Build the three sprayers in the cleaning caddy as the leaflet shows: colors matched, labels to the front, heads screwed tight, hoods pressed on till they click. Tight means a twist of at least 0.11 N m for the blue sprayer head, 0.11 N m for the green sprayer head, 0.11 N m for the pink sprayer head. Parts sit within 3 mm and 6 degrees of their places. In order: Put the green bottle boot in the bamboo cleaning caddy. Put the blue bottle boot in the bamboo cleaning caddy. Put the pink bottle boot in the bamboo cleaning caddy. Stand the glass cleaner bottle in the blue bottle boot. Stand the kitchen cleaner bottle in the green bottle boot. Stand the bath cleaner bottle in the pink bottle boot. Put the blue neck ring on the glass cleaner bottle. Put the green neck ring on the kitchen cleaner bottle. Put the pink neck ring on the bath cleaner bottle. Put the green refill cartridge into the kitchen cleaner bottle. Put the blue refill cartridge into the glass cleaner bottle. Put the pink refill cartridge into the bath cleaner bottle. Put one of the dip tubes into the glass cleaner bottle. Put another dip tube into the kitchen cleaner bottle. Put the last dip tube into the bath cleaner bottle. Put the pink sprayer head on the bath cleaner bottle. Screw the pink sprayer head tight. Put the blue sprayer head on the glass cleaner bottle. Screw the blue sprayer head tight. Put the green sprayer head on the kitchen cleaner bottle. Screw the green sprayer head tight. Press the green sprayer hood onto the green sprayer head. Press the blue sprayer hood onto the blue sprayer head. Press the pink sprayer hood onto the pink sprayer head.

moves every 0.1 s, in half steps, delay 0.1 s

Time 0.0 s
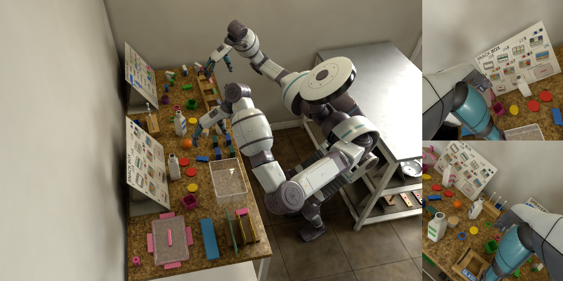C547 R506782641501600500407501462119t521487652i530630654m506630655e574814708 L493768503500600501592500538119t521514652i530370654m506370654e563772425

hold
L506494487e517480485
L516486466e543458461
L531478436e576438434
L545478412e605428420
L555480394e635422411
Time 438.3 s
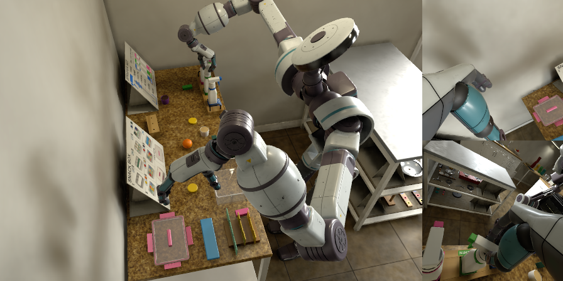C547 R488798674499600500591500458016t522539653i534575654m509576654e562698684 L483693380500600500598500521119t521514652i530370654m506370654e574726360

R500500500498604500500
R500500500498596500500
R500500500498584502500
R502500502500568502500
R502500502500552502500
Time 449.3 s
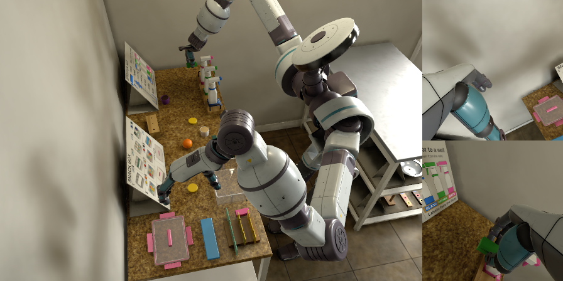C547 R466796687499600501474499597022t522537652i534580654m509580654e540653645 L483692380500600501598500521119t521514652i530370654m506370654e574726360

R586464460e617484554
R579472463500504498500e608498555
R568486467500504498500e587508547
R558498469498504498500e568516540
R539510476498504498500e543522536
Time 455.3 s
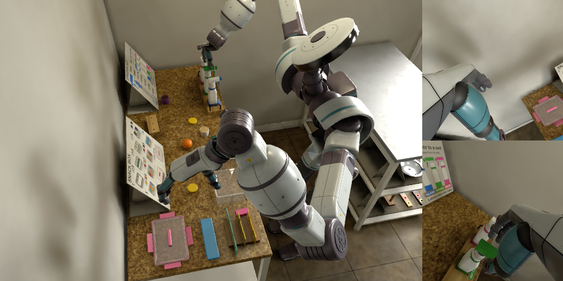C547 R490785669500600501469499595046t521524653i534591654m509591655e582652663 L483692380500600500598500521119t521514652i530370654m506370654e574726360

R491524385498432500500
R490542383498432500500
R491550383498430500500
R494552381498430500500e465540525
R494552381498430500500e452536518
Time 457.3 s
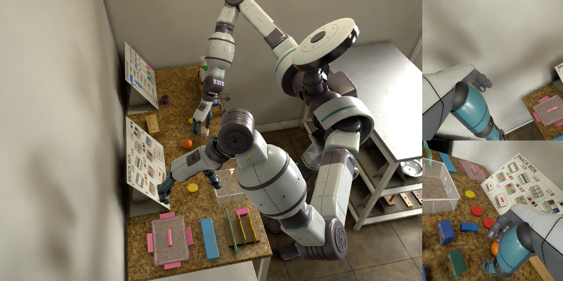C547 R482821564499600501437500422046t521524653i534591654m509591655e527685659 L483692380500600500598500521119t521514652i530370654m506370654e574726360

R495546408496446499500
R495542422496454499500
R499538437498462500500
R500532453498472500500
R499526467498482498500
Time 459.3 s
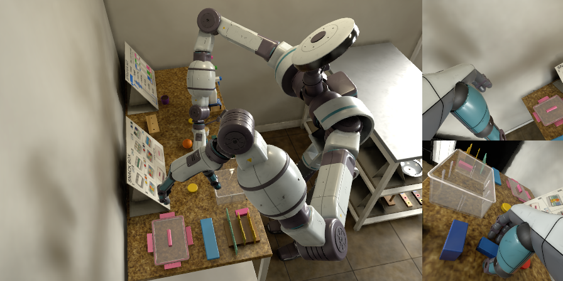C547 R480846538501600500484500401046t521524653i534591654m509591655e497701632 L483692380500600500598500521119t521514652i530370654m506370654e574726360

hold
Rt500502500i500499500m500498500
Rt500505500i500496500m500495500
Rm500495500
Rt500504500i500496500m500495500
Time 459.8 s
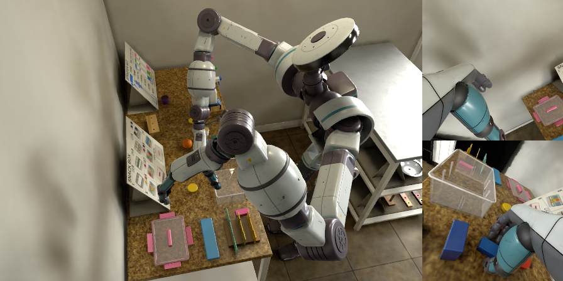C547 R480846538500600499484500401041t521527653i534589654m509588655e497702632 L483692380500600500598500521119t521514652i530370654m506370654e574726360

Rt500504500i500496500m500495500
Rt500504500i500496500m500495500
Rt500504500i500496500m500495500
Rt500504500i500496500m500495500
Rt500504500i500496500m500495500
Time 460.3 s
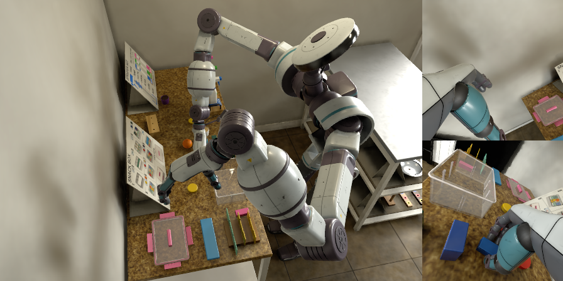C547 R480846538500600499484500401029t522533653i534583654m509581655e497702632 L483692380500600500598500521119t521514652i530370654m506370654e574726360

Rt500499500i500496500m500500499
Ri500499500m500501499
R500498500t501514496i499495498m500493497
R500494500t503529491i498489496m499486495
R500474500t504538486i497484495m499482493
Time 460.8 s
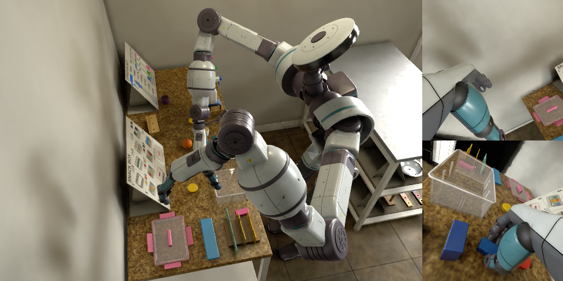C547 R480846538500600499484500401025t522534653i534580654m509579654e497701632 L483692380500600500598500521119t521514652i530370654m506370654e574726360

R501452506500494500500m499482493
R503424521502480500500i498484495
R504410537502464500500
R507410554500448500500m499482492e540394480
R509424568500436498500e540428503
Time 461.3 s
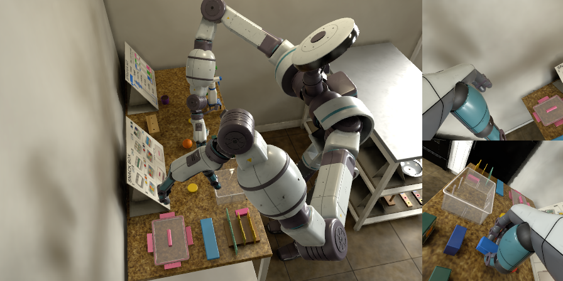C547 R481829543499600499502499400022t522536653i534580654m509579654e501684629 L483692380500600501598500521119t521514652i530370654m506370654e574726360

R509440579503430496500e536462526
R507452580503430496500e529494542
R509462579503430496500e525520555
R509466579504428499500e521522546
R507466578504428499500e514504523
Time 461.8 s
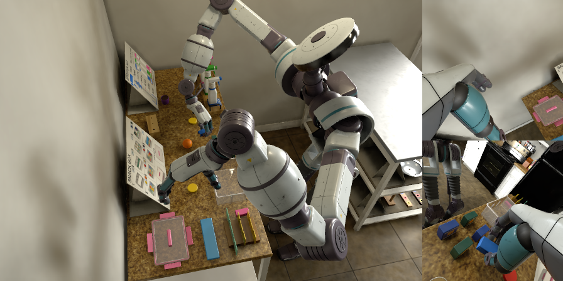C547 R484815562500600498559498420022t522536653i534580654m510579654e512677638 L483693380500600500598500521119t521514652i530370654m506370654e574726360

R507466576504430499500e508490501
R508468574504430499500e507482495
R510468575504430499500
R509468577504430499500
R509468577505428497500e517502521
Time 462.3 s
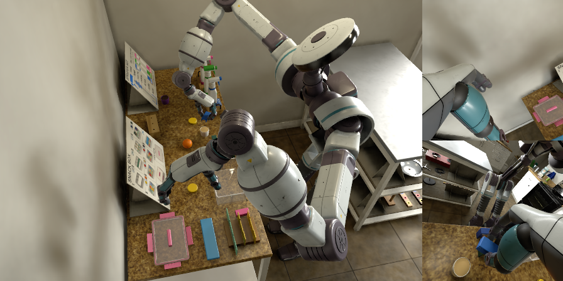C547 R487806582499600498595500470022t522536653i534580654m510579654e516676643 L483692380500600501598500521119t521514652i530370654m506370654e574726360

R509468577504428499500e521508530
R509470577502430498500t502534487m498481491
R507466576502430498500
R510468575504430499500
R510466573504430501500
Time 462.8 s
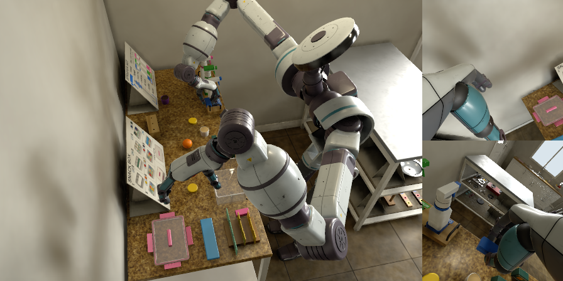C547 R490798601501600497595500532022t522536653i534580654m509579654e524675650 L483692380500600500598500521119t521514652i530370654m506370654e574726360

R512466575504428501500
R511468577504428501500
R509468577504430501500e570472532
R509468577504430501500e579470534
R510468575504430501500e589462527
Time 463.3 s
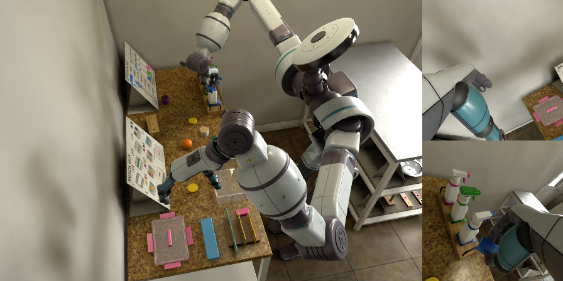C547 R493790620500600498558501582022t522536653i534580654m509579654e539670659 L483692380500600501598500521119t521514652i530370654m506370654e574726360

R512472571504432501500e595466528
R513478569504436501500e599474529
R509484564502442500500e599482529
R508494562502446500500e592484522
R507506554502452500500
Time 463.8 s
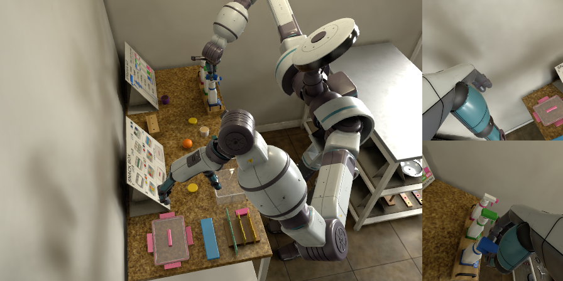C547 R495784638501600499505501600022t522536653i534580654m509579654e564663667 L483692380500600501598500521119t521514652i530370654m506370654e574726360

R507516544502460500500
R505526529502472502500
R501530516502484502500
R501524506
R499510504500498500500
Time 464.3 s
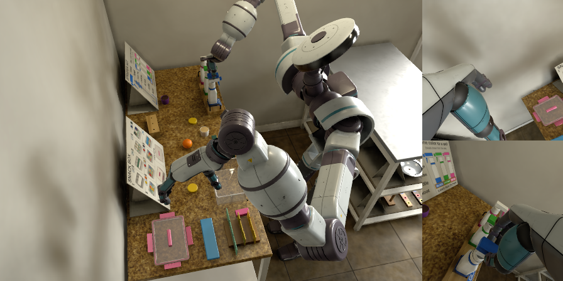C547 R496789646500600500478500598022t522536653i534580654m509579654e576662670 L483692380500600501598500521119t521514652i530370654m506370654e574726360

hold
hold
hold
hold
R500502502498498500500
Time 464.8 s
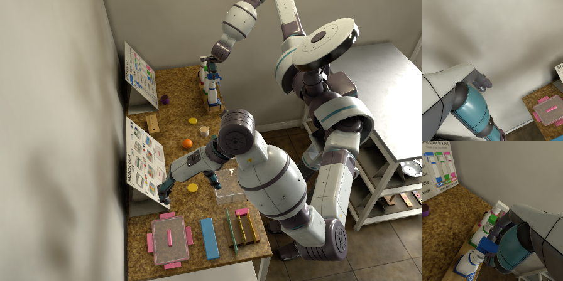C547 R497790646500600500478500597022t522536653i534580654m509579654e576663670 L483692380500600500598500521119t521514652i530370654m506370654e574726360

R499502504492494497500
R499502508487492496500
R498500510483492495500
R498502510481494495500
R496506511475496494500
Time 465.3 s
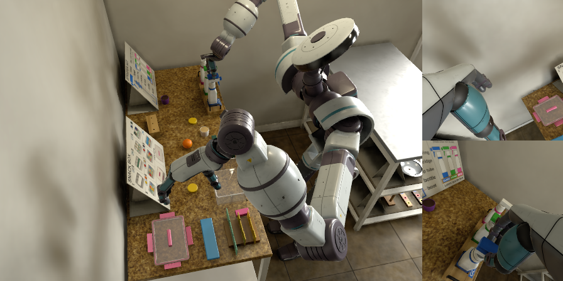C547 R496790647503599490473511596022t522536653i534580654m509579654e581662671 L483692380500600501598500521119t521514652i530370654m506370654e574726360

R496508510475498494500
R497508508484500497500
R500506502
R503504494
R504502490504500501500
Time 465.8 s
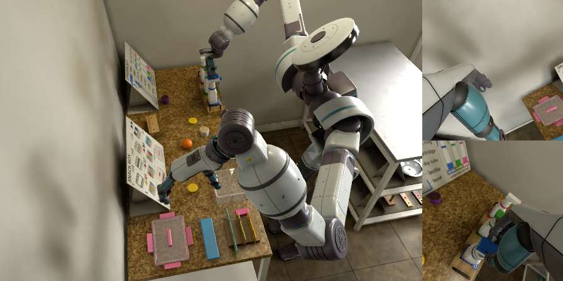C547 R496792648506597476472524593022t522536653i534580654m509579654e586664673 L483692380500600500598500521119t521514652i530370654m506370654e574726360

R502502488517500505500
R502504488527500507500
R502504488533500508500
R502504490529500507500
R501506496
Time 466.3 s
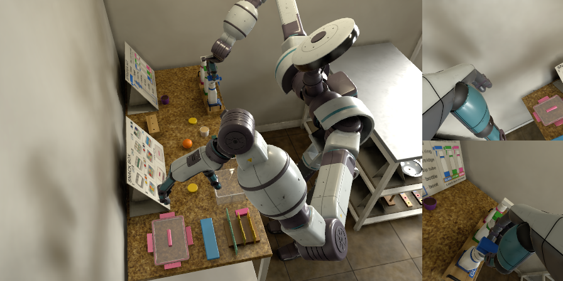C547 R497793646502600496472505596022t522536653i534580654m509579654e579663672 L483692380500600500598500521119t521514652i530370654m506370654e574726360

R502508500
R504508503500500500500
R504506503
R502506500
R500506500
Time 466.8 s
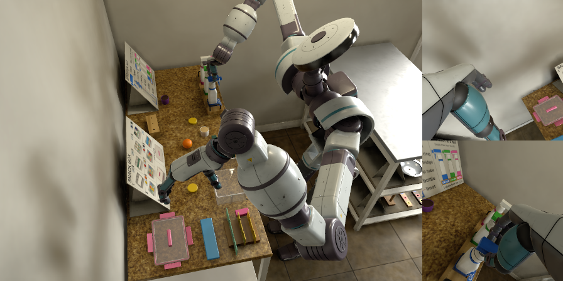C547 R497795647501600500471501596022t522536653i534580654m509579654e575665672 L483692380500600500598500521119t521514652i530370654m506370654e574726360

R500506500
R500504500m498480491
R500504500
R500506500
hold
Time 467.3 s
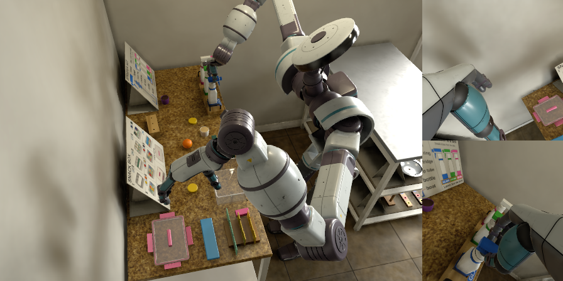C547 R497795647501600500471500596022t522536653i533580654m508578654e575666672 L483692380500600500598500521119t521514652i530370654m506370654e574726360

hold
R500500500
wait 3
Rt502532489i499485495m500481491
Rt500516496i499493498m500491496
Rt500500499i499500500m499500500
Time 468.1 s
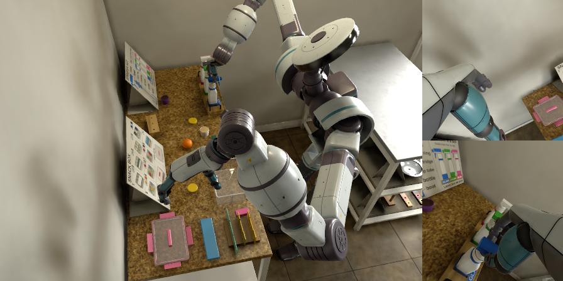C547 R497795647501600500471500596023t522536653i534580654m508578654e575666672 L483692380500600500598500521119t521514652i530370654m506370654e574726360

Rt500500499i499501500m499501500
Ri500501500
Rt500501500i501501500m500501500
Rt500499500i500502500m500501500
Rt500495500i500506500m500506500
Rt500492500i500509500m501510500
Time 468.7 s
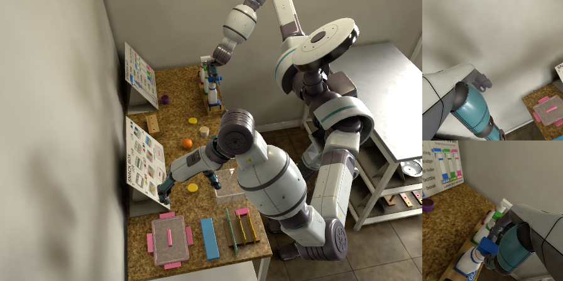C547 R497796647501600500472501596029t521533653i533582654m507581654e575666672 L483692380500600500598500521119t521514652i530370654m506370654e574726360

Rt500494500i500506500m501508500
Rt500498500m501503500
R500492500i500499500m501500500
R500478500
R500468500
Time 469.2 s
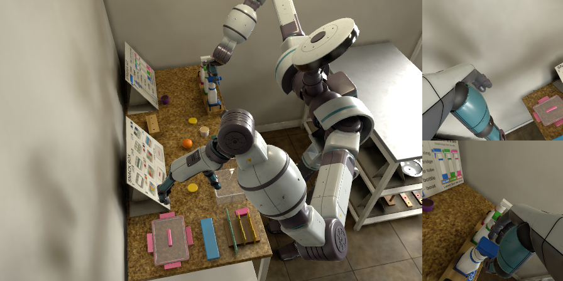C547 R497795647501600500471501596042t521527653i533589654m509589654e575665672 L483692380500600500598500521119t521514652i530370654m506370654e574726360

R500466498
R500474498
hold
hold
R500502502
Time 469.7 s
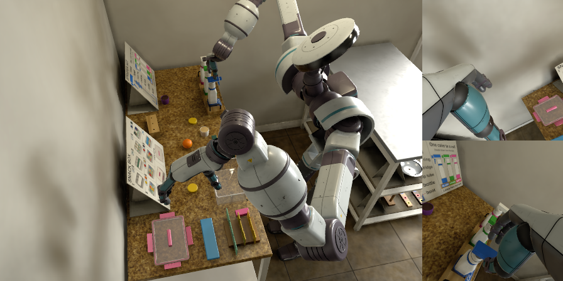C547 R497788646501600500471500596041t521527653i533589654m509589654e579661670 L483692380500600500598500521119t521514652i530370654m506370654e574726360

hold
hold
hold
R502500500
hold
R500500500
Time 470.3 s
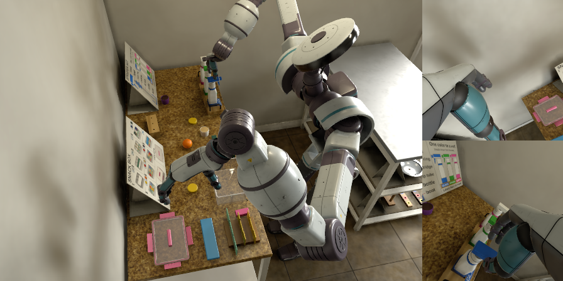C547 R497788647501600500471501596041t521527653i533589654m509589654e579661670 L483692380500600500598500521119t521514652i530370654m506370654e574726360

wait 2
R500498500 L502496500
R500484500500500502500e510498510 L504480501500500502500e489494506
R500462500e518494523 L508456501e483482515
R500444500499500504500e523486530 L511436504499500504500e484464522
R502440502e521484532 L510432504e488454522
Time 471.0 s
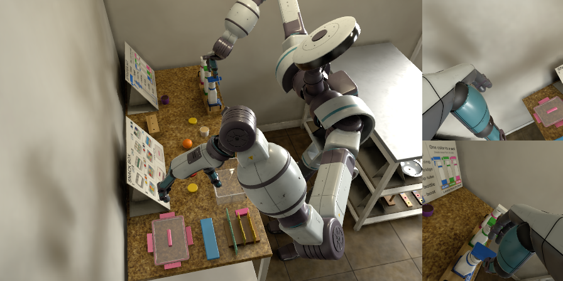C547 R497784646500600500471500596041t521527653i533588654m509589654e582660671 L484688380499600500598501521119t521514652i530370654m506370654e572725361

R502446502e517490531 L504442503e490456525
R500456500e511498530 L496458499e494462525
R498476498501500496500e500514535 L489484496501500496500e500474524
R498498498e489524529 L482510497e498494522
R498508500501500496500 L486518498499500496500e496506513
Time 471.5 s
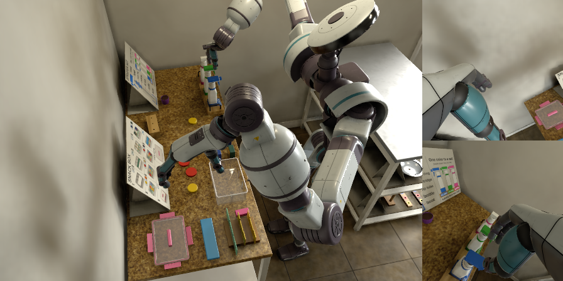C547 R497771647499600499472501596041t521527653i533588654m509589654e586658679 L485674381498600501598502521119t521514652i530370654m506370654e570714367

R500508500
L500500498
hold
hold
Re506520511
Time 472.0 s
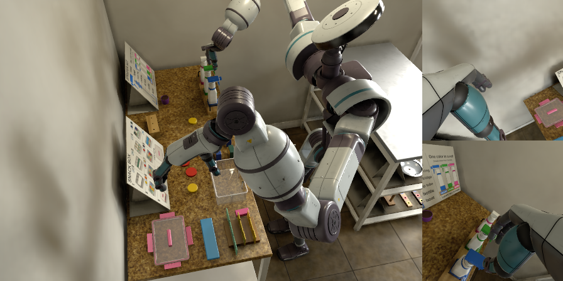C547 R497773647501600500472501596041t521527653i533588654m509589654e584660681 L483677380500600500598500521119t521514652i530370654m506370654e569715369

Re512542522
Re517556529
Re514558527
R500500500e512556524
Re509552520
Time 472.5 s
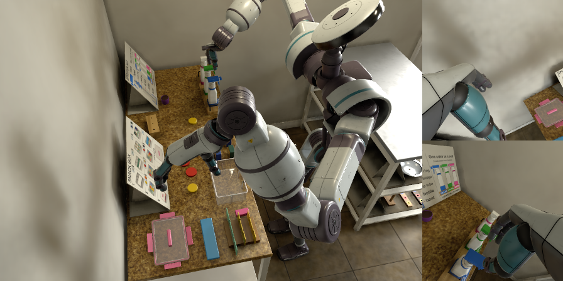C547 R497773647501600499471501596041t521527653i533588654m509589654e587670686 L483677380500600500598500521119t521514652i530370654m506370654e569715369

Re507552517
Re508548515
Re506546513
Re508542514
Re504540511
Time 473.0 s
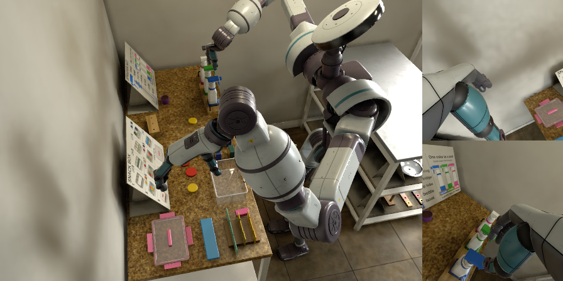C547 R497772647501600499471501596041t521527653i533588654m509589654e590683691 L483677380500600500598500521119t521514652i530370654m506370654e569715369

R502500500e505536509
Re503534507
Re503532507
Re505530507
R500500500e501528504
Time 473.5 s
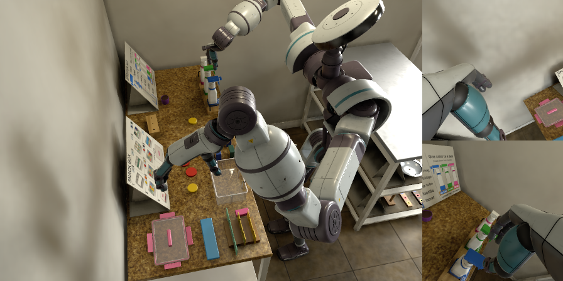C547 R497772647501600499471501596041t521527653i533588654m509589654e591692693 L483677380500600500598500521119t521514652i530370654m506370654e569715369

Re501528504
Re503524505
Re503522505
R500500500e500524502
Re500522502
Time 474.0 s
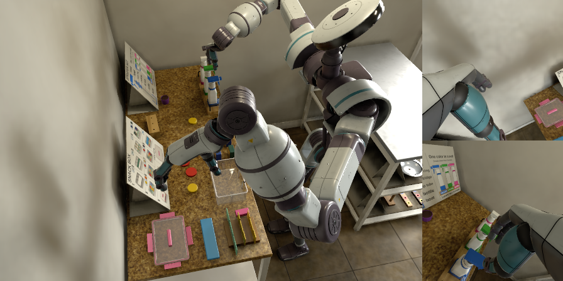C547 R497772647501600500471501596041t521527653i533588654m509589654e592699694 L483676380500600500598500521119t521514652i530370654m506370654e569715369

Re502520502
hold
Re502520502
R500500500 L500498500
Re500520502
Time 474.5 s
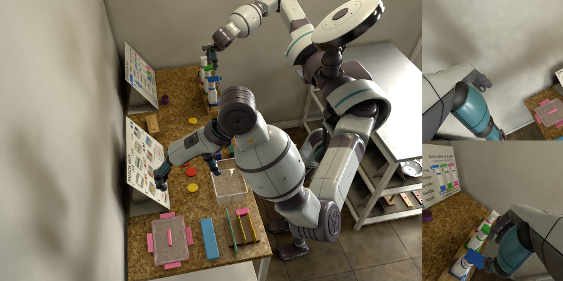C547 R497772647501600500471500596041t521527653i533588654m509589654e592703695 L483676380500600500598500521119t521514652i530370654m506370654e569715369

hold
Re504520503
hold
Re500520500
hold
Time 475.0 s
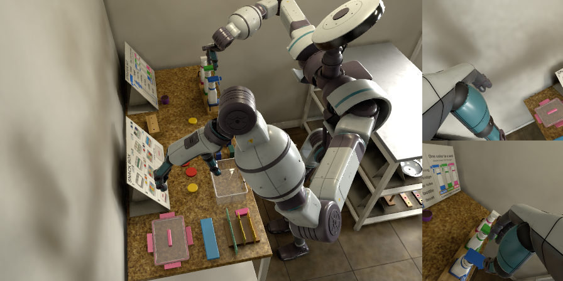C547 R497773647501600500471500596041t521527653i533588654m509589654e592708695 L483677380501600500598499521119t521514652i530370654m506370654e569716369

hold
hold
hold
hold
R499500494t500499500i500502500m500501500
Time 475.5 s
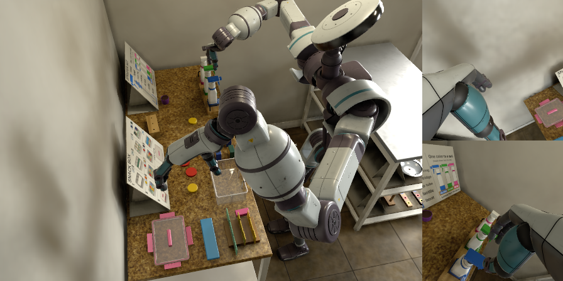C547 R497772647501600500471500596041t521527653i533588654m509589654e593709695 L483676380500600500598500521119t521514652i530370654m506370654e569715369

R495500469500494500500t500495500i500505500m500505500
R490500439500488498500t500492500i500508500m500508500
R486508406501480496500t500489500i500510500m500510500
R483518384501476496500t500489500i500511500m500511500
R484526369501474496500t500489500i500510500m500510500
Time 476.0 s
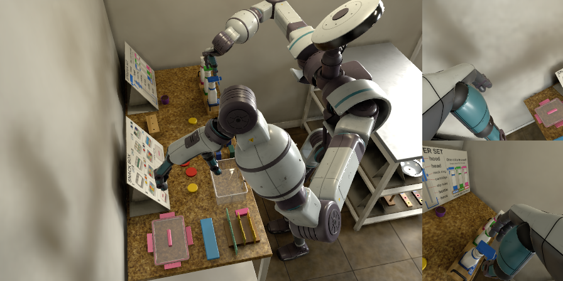C547 R495773632502600500461501592060t521518653i533598654m509598654e583711694 L483676380500600500598500521119t521514652i530370654m506370654e569715369

R486528366500474498500
R491530365500472498500e381532449
R495532365501472496500e380530441
R498530368503472496500e380532431
R502536367501472496500e385540424
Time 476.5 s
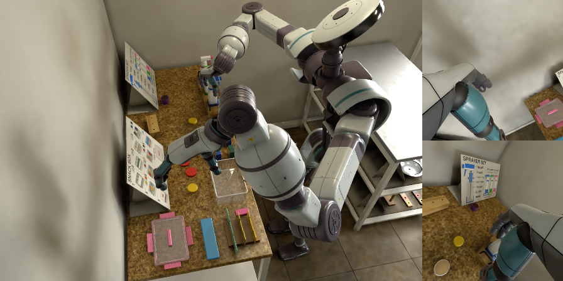C547 R492781598504600503440500580077t521509653i533606654m509606654e553720682 L483676380500600500598500521119t521514652i530370654m506370654e569715369

R505534365500472498500e388534416
R507532365500472498500e388504406
R511532366500472498500e386468393
R515530367501472496500e386442381
R519530367503472496500e393428368
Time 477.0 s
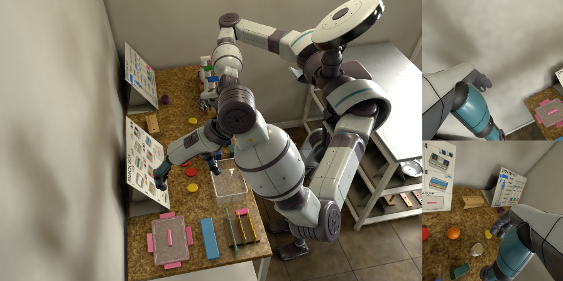C547 R494790563505600506422501563077t521509653i533606654m509607654e522723659 L483676380500600500598500521119t521514652i530370654m506370654e569715369

R522530368502472498500e401418353
R522528372500472498500e418434352
R527530375501472496500e433476359
R531532375502472498500e446512365
R534528372502472498500e456522363
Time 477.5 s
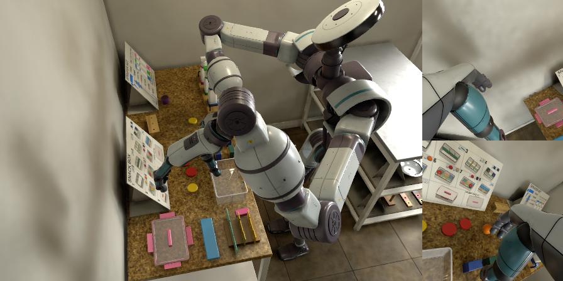C547 R500798529506599510409501542077t521509653i533606654m509607654e497708623 L483677380501600500598499521119t521514652i530370654m506370654e569715369

R538530373500472498500e467524362
R542534371500472498500
R544532374500472500500
R546530374502472500500e495492353
R551534377502472498500e503484350
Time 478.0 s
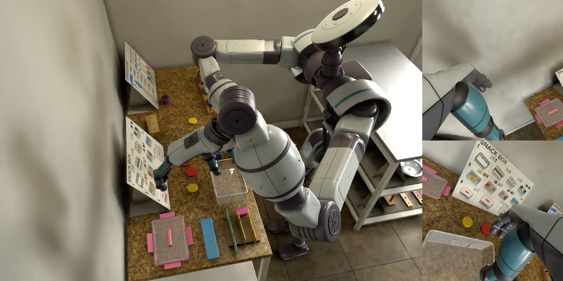C547 R510806496504599514402501518077t521509653i533606654m509607654e488714586 L483676380500600500598500521119t521514652i530370654m506370654e569715369

R553534377502472500500e512500360
R556546384500474498500e515532375
R553552389500474500500e522540384
R549558403500478500500e525548401
R542562418500482500500e526582433
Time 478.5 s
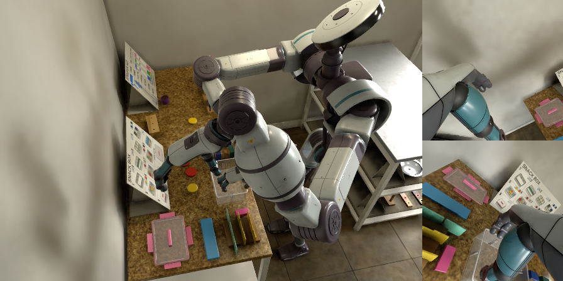C547 R524817466500599517400501494077t521509653i533606654m509607654e491717550 L483677380500600500598500521119t521514652i530370654m506370654e569715369

R534568443500486500500e521606469
R524568466498490500500e520608491
R511556482e515588507
R503544492e510562510
R500528500e505532509
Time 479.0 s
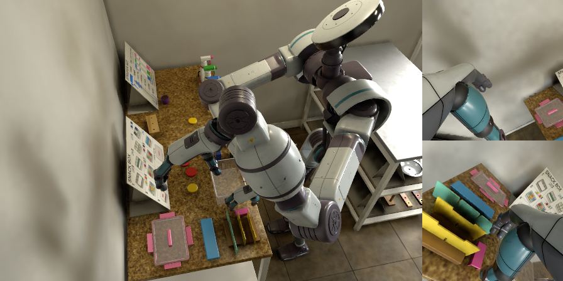C547 R530832454499598518401502485077t521509653i533606654m509607654e496739539 L483676380500600500598500521119t521514652i530370654m506370654e569715369

Re501510504
hold
hold
hold
hold
hold
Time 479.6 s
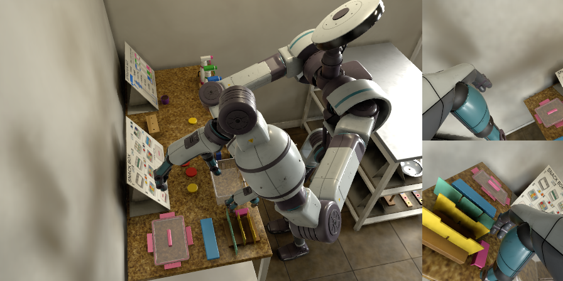C547 R530835454499599517401502485077t521509653i533606654m509607654e497743540 L483676380500600500598500521119t521514652i530370654m506370654e569715369

R498500502
hold
hold
hold
R502516500502498500500
R504530501e509534506
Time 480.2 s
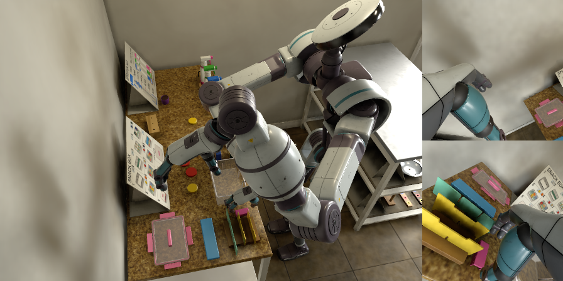C547 R530835454499599517401501485077t521509653i533606654m509607654e497743541 L483676380500600500598500521119t521514652i530370654m506370654e569715369

R504540501e511544508
R500540500
R498532500m501503500
R496526497
R494518497m502505500
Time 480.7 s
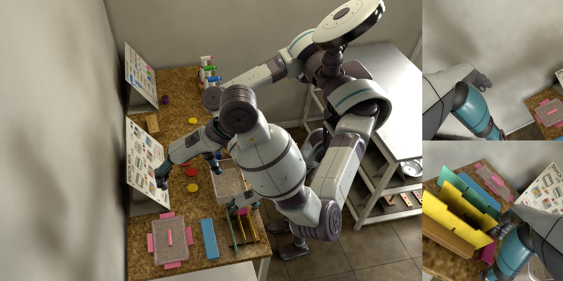C547 R531843455497598517401500485076t521509653i533606654m508603654e499750541 L484676381500600500598500521119t521514652i530370654m506370654e569715369

R492512497501498496500t500500501m502506500
Rm503506500
Rm503506499
Rt501502500i500497501m502500500
Rt501504500i500494501m501496500
